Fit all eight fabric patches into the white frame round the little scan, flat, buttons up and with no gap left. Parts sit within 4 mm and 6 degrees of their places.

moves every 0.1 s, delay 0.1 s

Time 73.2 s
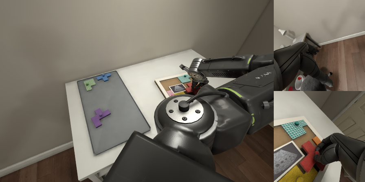C546 R583627381494600503583504555008t513530604i518552605m504550604r492534555l482533550e594543308 L402577169500600500587500451080t513510603i518411604m503410605r489410602l476412586e471567112 E439546

R499506500
R500505500
R501504500
R501503500
R500503499
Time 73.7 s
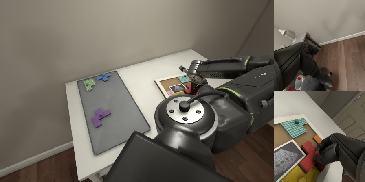C546 R584630381494600503584504554008t513530604i518552605m504550604r492534555l482533550e594544310 L402577169500600500587500451080t513510603i518411604m503410605r489410602l476412586e471567111 E439546

R500503499500500499500
R499503499
R498503500499500497500
R498504500498500496500
R497504500497500495500
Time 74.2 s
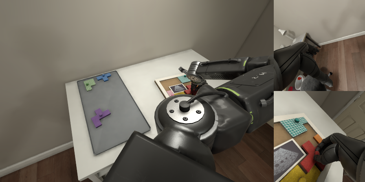C546 R583631381495600503584503554008t513530604i518552605m504550604r492534555l482533550e593544311 L402577169500600500587500451080t513510603i518411604m503410605r489410602l476412586e471567111 E439546

R497504500
R498503500
hold
hold
hold
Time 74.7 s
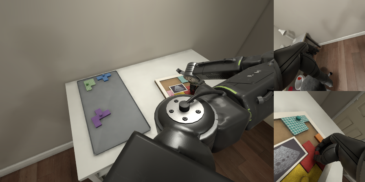C546 R583632381499600500584501554008t513530604i518552605m504550604r492534555l482533550e592545313 L402577169500600500587500451080t513510603i518411604m503410605r489410602l476412586e471567111 E439546

hold
hold
R498500500
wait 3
Rt500503499i500498499m500498499
R499499500t500499500i500499500m500499500
R499497500i500501500m500501500
R499495500t500498500i500502500m500502500
R499489500t500498500i500502500m500503500
R499484501t500497500i500503500m500503500
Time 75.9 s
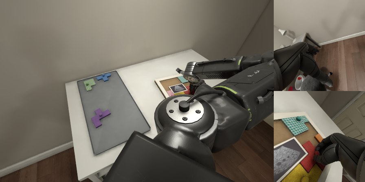C546 R583632381499600500584501554012t513528604i519554605m504552604r492534555l482533550e592545313 L402577169500600500587500451080t513510603i518411604m503410605r489410602l476412586e471567111 E439546

R494482505500497499500t500490500i500508500m500509501
R488483511500493500500t500490500i501506500m501507501
R477485520500488500500
R467488528500483500500m501502500
R456490534500479500500e488505523
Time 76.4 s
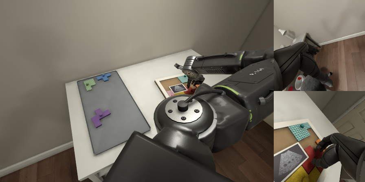C546 R577625386499600500578501562031t512518604i520561605m504561605r492534555l482533550e591542315 L402578169500600500587500451080t513510603i518411604m503410605r489410602l476412586e471567112 E439546

R448492537500475500500e485507527
R443494537500474500500e482509530
R440496536500473500500e480510531
R437497533501473500500
R436498531501473500500
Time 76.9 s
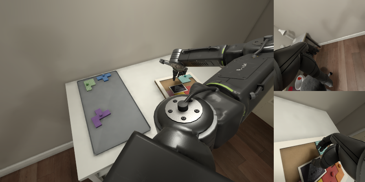C546 R558623399500600499555501583031t512517604i520561605m505561605r492534555l482533550e586545324 L402578169500600500587500451080t513510603i518411604m503410605r489410602l476412586e471567111 E439546

R434499528501473500500
R432500525501473500500
R430500522501473500500
R428500519501473500500
R427499516501473501500
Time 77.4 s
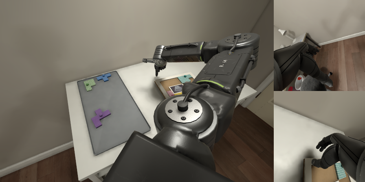C546 R531623410500600499521501598031t512517604i520561605m505561605r492534555l482533550e576549336 L402578169500600500587500451080t513510603i518411604m503410605r489410602l476412586e471567111 E439546

R426500513500473501500
R424499509500473501500
R423500506500473500500
R423500502501473500500
R422500499501473500500
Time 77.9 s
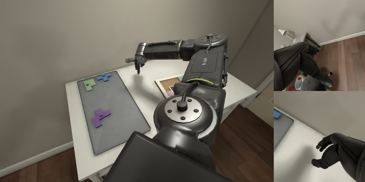C546 R498623415501600499480501598031t512517604i520561605m505561605r492534555l482533550e559554348 L402578169500600500587500451080t513510603i518411604m503410605r489410602l476412586e471567111 E439546

R422500495501473501500
R421499492501473501500
R421499488500473501500
R421499484500473501500e451509512
R421500480501473501500e450507509
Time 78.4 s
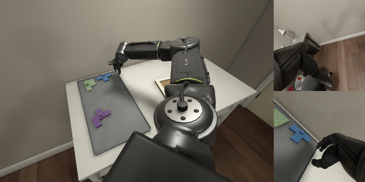C546 R467623412501600499446501584031t512517604i520561605m505561605r492534555l482533550e541559354 L402578169500600500587500451080t513510603i518411604m503410605r489410602l476412586e471567111 E439546

R421501477501473501500
R422504473501473500500
R425507470501474500500
R434511470500477500500
R446513474500481501500
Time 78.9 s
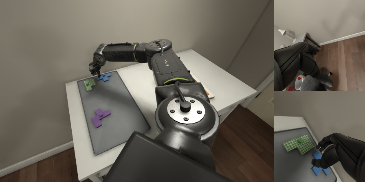C546 R439625403501600500421501562031t512517604i520561605m505561605r492534555l482533550e524562355 L402578169500600500587500451080t513510603i518411604m503410605r489410602l476412586e472567111 E439546

R463515481500487501500
R479515488500492501500
R490512493
R497506497
hold
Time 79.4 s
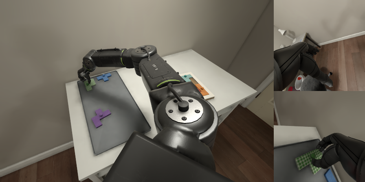C546 R426630397501600500413501549031t512517604i520561605m505561605r492534555l482533550e511566354 L402578169500600500587500451080t513510603i518411604m503410605r489410602l476412586e472567111 E439546

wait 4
R502499500
hold
hold
hold
R501499499
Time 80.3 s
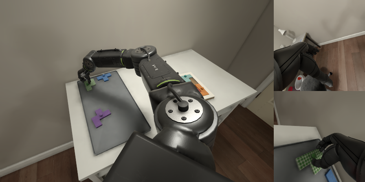C546 R427631397500600500413500549031t512517604i520561605m505561605r492534555l482533550e511567353 L402578169500600500587500451080t513510603i518411604m503410605r489410602l476412586e472567111 E439546

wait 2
R501500499t500505500i500496500m501496500
R501503499
R502505499i500496500m500496500
R502506499t500501500i501500500m500500501
R502507500i500499500m500499500
R501507500t500501500
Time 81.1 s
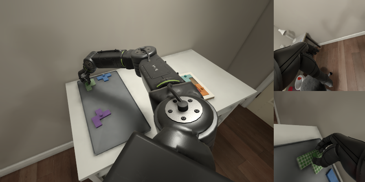C546 R427632396500600500413500549023t512522604i520558605m505558605r492534555l482533550e511567353 L402578169500600500587500451080t513510603i518411604m503410605r489410602l476412586e472567111 E439546

R501507500t500499500i500500501m500499500
R501505499t500501500i500499500
R501503499t501506499i500497499m500497499r500500499l500500499
Rt500502500i500498500m500498500r500500501l500500501
Rt500502500i500498500m500498500r500501500l501500500
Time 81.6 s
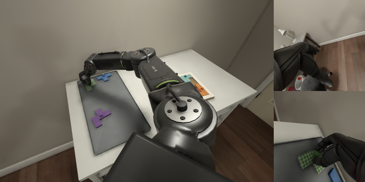C546 R427635396500600500413500549020t513523604i520556605m505556605r492534555l482533550e511568353 L402578169500600500587500451080t513510603i518411604m503410605r489410602l476412586e472567111 E439546

Rt500498501i500501501m500501501r500500501
Ri500501500m500501500
Rt500502500i499498500m499498500
Rt500508498i499496499m499496498
hold
Rt501507499i499496499m499496499
Rt501506499m499497499
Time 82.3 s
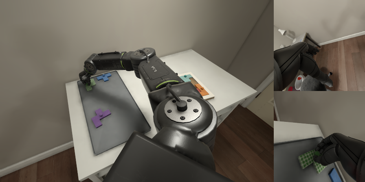C546 R427635396500600500413500549011t513529603i519553605m504552604r492534556l483533550e511569353 L402578169500600500587500451080t513510603i518411604m503410605r489410602l476412586e472567111 E439546

Rt500507498m499496498
Rt500507498
Rt500507498
Rm500497498
hold
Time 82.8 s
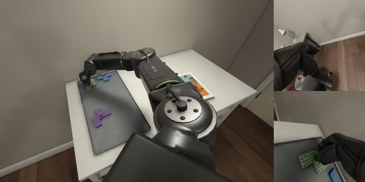C546 R427635396500600500413500549008t513530604i518552605m503550603r492534556l483533550e511569353 L402578169500600500587500451080t513510603i518411604m503410605r489410602l476412586e472567111 E439546

hold
R500494500
R500489500
R500482499
R502478500
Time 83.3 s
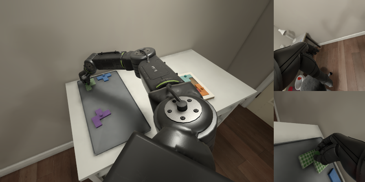C546 R427633396500600500413500549008t513530604i518553605m503550603r492534556l483533550e511568353 L402578169500600500587500451080t513510603i518411604m503410605r489410602l476412586e472567111 E439546

R510476504501503500500e510486505
R519476510501507500500
R535479518501513500500
R548481524501518499500
R561484529500523499500
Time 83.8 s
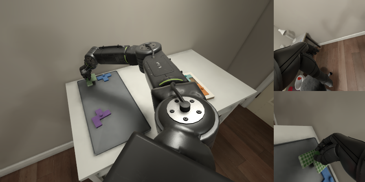C546 R431625399500600501416500554008t513530604i518553605m503550603r492534556l483533550e516563355 L402578169500600500587500451080t513510603i518411604m503410605r489410602l476412586e472567111 E439546

R570487531500526499500
R575490530501528499500
R578493527501529499500
R578496523501529498500
R579498520500529498500
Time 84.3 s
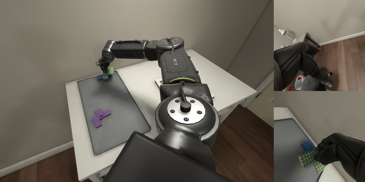C546 R458620411502600501439500579008t513530604i518553605m503550603r492534556l483533550e535559355 L402578169500600500587500451080t513510603i518411604m503410605r489410602l476412586e472567111 E439546

R579499516500529498500
R580499512500529498500
R580499508500529498500
R580499505500529498500
R579499502500529498500
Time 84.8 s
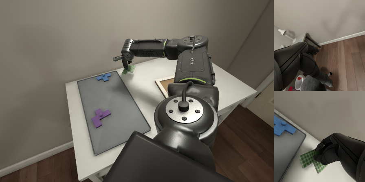C546 R489620418504600501475500597008t513530604i518553605m503550603r492534556l483533550e552556351 L402578169500600500587500451080t513510603i518411604m503410605r489410602l476412586e471567111 E439546

R578499499500529498500e534492484
R577499495500529498500e534493482
R577500491499529498500e533494481
R576501488499529498500e530494480
R575502484498529498500
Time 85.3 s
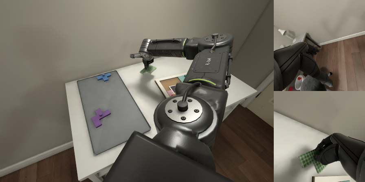C546 R523619417506600498519500598008t513530604i518553605m503550603r492534556l483533550e568551342 L402577169500600500587500451080t513510603i518411604m503410605r489410602l476412586e471567111 E439546

R573505481499529498500
R570507479499528498500
R562510479499525498500
R550512482499521499500
R534514487499514499500
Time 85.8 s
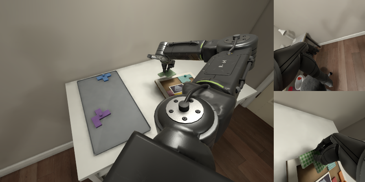C546 R551622410506600495554501584008t513530604i518553605m503550603r492534556l483533550e577549335 L402578169500600500587500451080t513510603i518411604m503410605r489410602l476412586e471567111 E439546

R520515491499509499500
R510511495
hold
hold
hold
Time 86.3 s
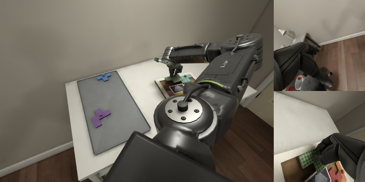C546 R558627407506600493563501578008t513530604i518553605m503550603r492534556l483533550e577548334 L402578169500600500587500451080t513510603i518411604m503410605r489410602l476412586e471567111 E439546

hold
hold
hold
R498500500
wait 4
R500502499
R500504499501501500500
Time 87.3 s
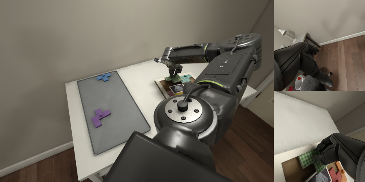C546 R558627407506600493563501578008t513530604i518553605m503550603r492534556l483533550e577549334 L402578169500600500587500451080t513510603i518411604m503410605r489410602l476412586e471567111 E439546

R500506499501501499500
R500506499
R499506499
R499505499
R500504499
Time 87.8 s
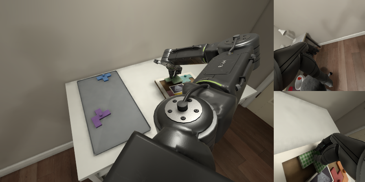C546 R558630407507600494563500577008t513530604i518553605m503550603r492534556l483533550e576549335 L402578169500600500587500451080t513510603i518411604m503410605r489410602l476412586e471567111 E439546

R500503500
R500503501
R500503501501500501500
R500503500502500501500
R501503499504500503500
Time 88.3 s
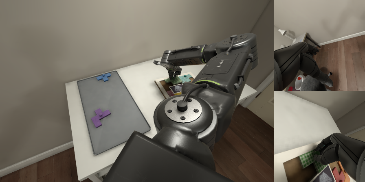C546 R558631407507600494563500577008t513530604i518552605m503550602r492534556l483533550e576549336 L402578169500600500587500451080t513510603i518411604m503410605r489410602l476412586e471567111 E439546

R502503498505500505500e507502494
R502504498505500506500
R502504498504500505500
R501503499503500503500
hold
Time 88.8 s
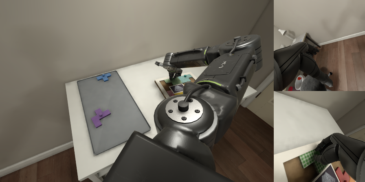C546 R558633407501600500563499577008t512530604i518552605m503550602r492534556l483533550e578549334 L402577169500600500587500451080t513510603i518411604m503410605r489410602l476412586e471567111 E439546

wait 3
R500500500t500503499i500499499m500499499
R500499500t500499500i500501500m500501500
R500498500
R500496500t500498500i500502500m500502500
R500490500t500498500i500502500m500502500
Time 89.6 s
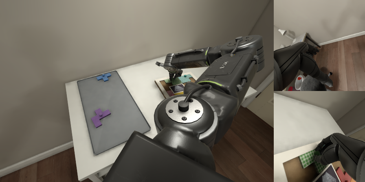C546 R558633407500600501564499577011t512529604i519554605m503551602r492534556l483533550e578549333 L402577169500600500587500451080t513510603i518411604m503410605r489410602l476412586e471567111 E439546

R499484500t500497500i500504500m500503500
R493481503500498500500t500490500i500507500m500509501
R484481508500496500500i501505500m501508502
R470483515500493500500t500493500i501503500m502505502
R457486521500489500500i501501500
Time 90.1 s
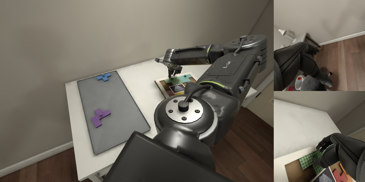C546 R555627408500600501562499579028t512520604i519561605m503560604r492534556l483533550e579548333 L402577169500600500587500451080t513510603i518411604m503410605r489410602l476412586e471567111 E439546

R444489525500486500500m501501501
R435491526500484500500
R429493525500484500500
R426495523500483500500m501500500
R424497519500483500500
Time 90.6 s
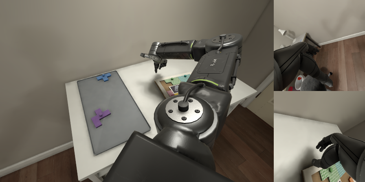C546 R529623419500600500543500590031t512518604i520561605m505562605r492534556l483533550e566552343 L402577169500600500587500451080t513510603i518411604m503410605r489410602l476412586e471567111 E439546

R423498516501483500500
R421499512501483501500
R420499509501483501500
R418499505500483501500e451508517
R418499502500483500500
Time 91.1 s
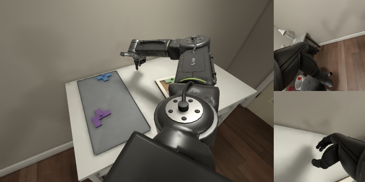C546 R501622424500600500523500597031t512518604i520561605m506561605r492534556l483533550e552556351 L402577169500600500587500451080t513510603i518411604m503410605r489410602l476412586e471567111 E439546

R417499498501483500500
R417501495501483500500
R416504490501482500500
R418507487500483500500
R427510485500485501500
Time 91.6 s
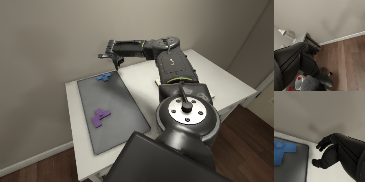C546 R465624422500600500497500600031t512518604i520561605m506561605r492534556l483533550e525560355 L402578169500600500587500451080t513510603i518411604m503410605r489410602l476412586e471567111 E439546

R440513486500488501500
R459515489501492501500
R476516493501495500500
R489512496
hold
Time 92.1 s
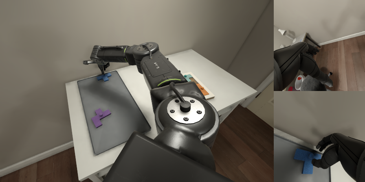C546 R448629418500600500486500599031t512518604i520561605m506561605r492534556l483533550e512565354 L402578169500600500587500451080t513510603i518411604m503410605r489410602l476412586e472567111 E439546

hold
hold
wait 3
R502499499
hold
hold
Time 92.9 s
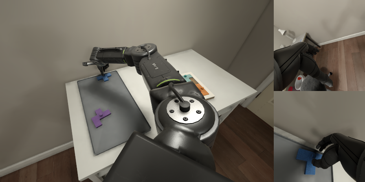C546 R448630418500600500486500599031t512518604i520561605m506561605r492534556l483533550e512565354 L402578169500600500587500451080t513510603i518411604m503410605r489410602l476412586e472567111 E439546

hold
Rt500502500i500498500m500497500
R501502499t500504500i500496500m500495500
R501504499i500496500m500495500
R501506499t500503500i500496500m500496500
R501507499500499501500t500499500i500501500m500499500
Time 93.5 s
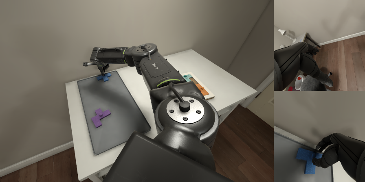C546 R448630418500600500486500599024t512521604i520558605m506557605r492534556l483533550e512565354 L402578169500600500587500451080t513510603i518411604m503410605r489410602l476412586e472567111 E439546

R501507499t501503499i500498499m500498499r500500499l500500499
R501507500t500500501i500498500m500499500l499500500
R501506500t500500501i500499500e495500500
R500505500t500505499i500498500m500497499r500500499l500500499
Rt500501500i500501500m499500500r500500501l501500500
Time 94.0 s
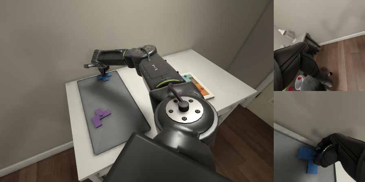C546 R448634418500600500485500599021t512522604i520555605m506555605r492534555l482533550e511566354 L402578169500600500587500451080t513510603i518411604m503410605r489410602l476412586e471567111 E439546

Ri500500501m500501500r500500501
Rt500499501m500502501l500500501
Ri500499500
hold
Rt500502500i499498500m499498500
Rt501508499i499496499m499496499
Rt501508498
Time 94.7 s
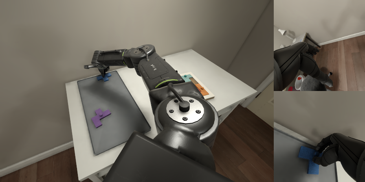C546 R448634418500600500485500599018t513524605i520554605m505555605r492534556l482533550e511566353 L402578169500600500587500451080t513510603i518411604m503410605r489410602l476412586e472567111 E439546

Rt501508498i499496499m499496498
Rt500508498i499496499m499496499
R501499499m499496499
Rt500508498m500496499
Rt500508497
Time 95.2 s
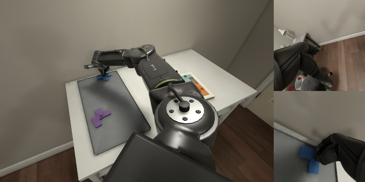C546 R448634418500600500485500599008t513530604i518552605m503550604r492534556l482533550e511566353 L402578169500600500587500451080t513510603i518411604m503410605r489410602l476412586e472567111 E439546

hold
hold
R501494499
R501489499
R501482500
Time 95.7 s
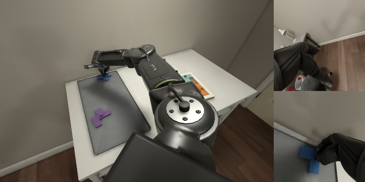C546 R448634418500600500485500599008t513530604i518552605m503550605r492534556l482533550e512566354 L402578169500600500587500451080t513510603i518411604m503410605r489410602l476412586e472567111 E439546

R502479500
R511476501500497500500
R523476502500493500500
R543478503501486500500
R560481503501480500500
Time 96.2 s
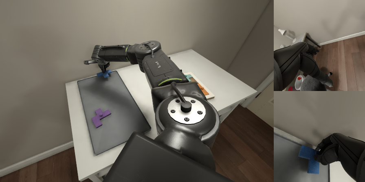C546 R452626419500600500481500598008t513530604i518552605m503550605r492534556l482533550e521561355 L402578169500600500587500451080t513510603i518411604m503410605r489410602l476412586e472567111 E439546

R576484502502474500500
R585488499501471501500
R588491495501469501500
R589493491501468502500
R587495487502468502500
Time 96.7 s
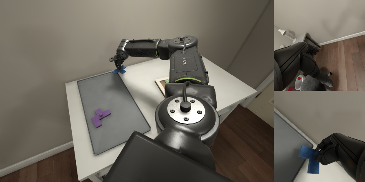C546 R481621419499600502447498585008t513531604i518552605m503550605r492534556l482533550e552556350 L402578169500600500587500451080t513510603i518411604m503410605r489410602l476412586e471567111 E439546

R586496484502468502500e560488469 Le500501500
R584497480502469502500e553493468
R581499476502468502500e547502467 Le500502500
R577501472501468503500e541509466
R574502468501468503500
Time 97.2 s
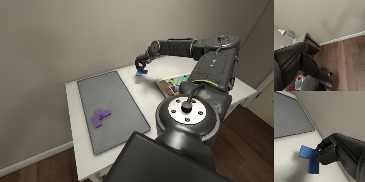C546 R511620413497600504419495558008t513531604i518552605m503550605r492534556l482533550e570553340 L402577169500600500587500451080t513510603i518411604m503410605r489410602l476412586e471568111 E439546

R571505465500468503500
R567507463500468503500
R557510465500471503500
R545512470500476502500
R530514478500484501500
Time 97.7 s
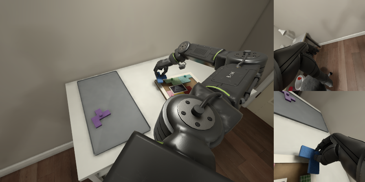C546 R539622400492600503402491519008t513531604i518552605m503550605r492534556l482533550e582559329 L402578169500600500587500451080t513510603i518411604m503410605r489410602l476412586e471568111 E439546

R518515486499490500500
R509511493499495500500
hold
hold
hold
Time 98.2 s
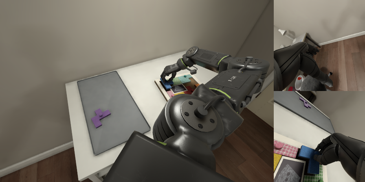C546 R547627394490599501401490504008t513531604i518552605m503550605r492534556l482533550e584562327 L402578169500600500587500451080t513510603i518411604m503410605r489410602l476412586e471568111 E439546

hold
hold
hold
R499500500
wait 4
R500502500500500502500
R500504500499501503500
R500506500499501503500
R500507500
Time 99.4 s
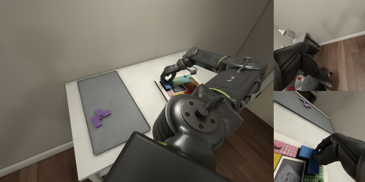C546 R547628394488599501401488504008t513531604i518552605m503550605r492534556l482533550e583562327 L402578169500600500587500451080t513510603i518411604m503410605r489410602l476412586e471568111 E439546

R500506500
R501505500
R501504499
R502504499
R501504499
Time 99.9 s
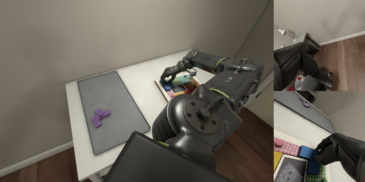C546 R547630394487599500401487505008t513531604i518552605m503550605r492534556l482533550e582564328 L402578169500600500587500451080t513510603i518411604m503410605r489410602l476412586e471568111 E439546

R500503499500500498500
R499503499499500496500
R497503499499500493500
R497504500499500493500
R497505500499500493500
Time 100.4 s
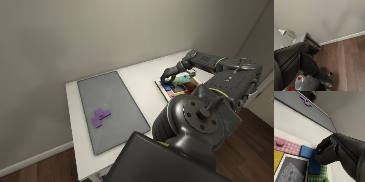C546 R547632394490600500401490505008t512532603i518553605m503551605r492534556l482533550e582563328 L402578169500600500587500451080t513510603i518411604m503410605r489410602l476412586e471568112 E439546

hold
hold
R499500500
hold
hold
